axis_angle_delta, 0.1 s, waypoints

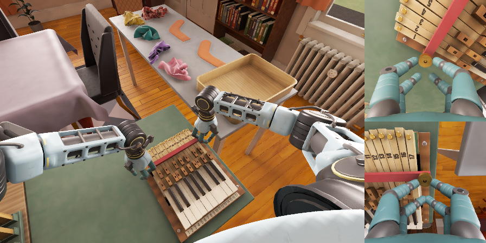R 453 -289 84, -9 -1 -100, 14 -99 0, 17, tips 18 -17 130, 19 16 130, -19 5 127, -19 -5 127. L 423 -2 85, -4 6 -100, -79 -61 0, 26, tips 19 21 131, 19 -20 131, -19 -16 131, -19 16 131. Base. Camera 119 -34 730, 56 -25 -79, -41 -91 0

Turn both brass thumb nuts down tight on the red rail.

right position: 0.5 0.2 0.0; rotation: 0.30 -0.95 -0.05 0.4; gripper: 0.2; thumb: 0.1 1.9 -0.8; index: -0.5 -3.4 -2.1; middle: 0.0 -2.0 -1.2; ring: 0.0 2.0 -1.3
left position: 0.1 0.0 -0.1; rotation: -0.51 0.82 -0.27 0.1; gripper: 0.5; thumb: 0.0 -2.8 -1.3; index: 0.0 4.1 -2.5; middle: 0.0 3.6 -2.3; ring: 0.0 -3.6 -2.3
base: 0.0 0.0 0.0
